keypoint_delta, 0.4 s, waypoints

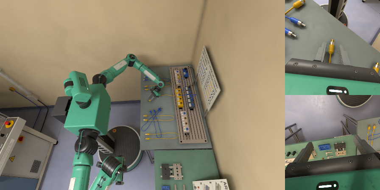R -229 925 97, 0 100 0, 0 0 100, 110. L -77 1268 787, -59 73 -34, -51 -1 86, 32. Base. Camera 1298, -10 83 55, 99 12 0

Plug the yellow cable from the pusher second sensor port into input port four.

L500512499500500500500500500 B500500500
